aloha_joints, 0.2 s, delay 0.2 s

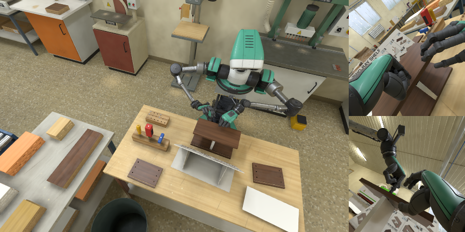R joints 97 74 -117 128 -97 -54 155, 491 -102 190, 77 62 -15, 3 21 98, 46, tips 15 16 124, 24 77 125, 6 77 125, -10 40 66, -22 39 59. L joints 110 40 -87 116 -121 55 -128, 533 -30 191, 23 -18 -96, -77 56 -30, 0, tips 21 -44 80, 17 -51 125, 6 -43 74, -10 -41 66, -22 -39 60. Torso joints 175. Base. Camera 1307 -121 1209, -57 -19 -80, -34 94 3
[1.912, 0.702, -1.523, 2.027, -2.113, 0.952, -2.233, 0.00, 0.021, -0.044, 0.080, 0.017, -0.051, 0.125, 0.006, -0.043, 0.074, -0.010, -0.041, 0.066, -0.022, -0.039, 0.060, 1.694, 1.298, -2.048, 2.236, -1.690, -0.935, 2.701, 0.48, 0.015, 0.016, 0.124, 0.024, 0.077, 0.125, 0.006, 0.077, 0.125, -0.010, 0.040, 0.066, -0.022, 0.039, 0.059, 0.175, 0.000, 0.000, 0.000]

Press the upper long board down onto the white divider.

[1.873, 0.692, -1.547, 2.016, -2.164, 0.927, -2.218, 0.00, 0.021, -0.044, 0.080, 0.017, -0.048, 0.124, 0.006, -0.043, 0.074, -0.010, -0.041, 0.066, -0.023, -0.039, 0.061, 1.693, 1.292, -2.048, 2.225, -1.690, -0.936, 2.707, 0.48, 0.015, 0.015, 0.124, 0.023, 0.077, 0.125, 0.006, 0.077, 0.125, -0.010, 0.040, 0.066, -0.021, 0.039, 0.060, 0.175, 0.000, 0.000, 0.000]
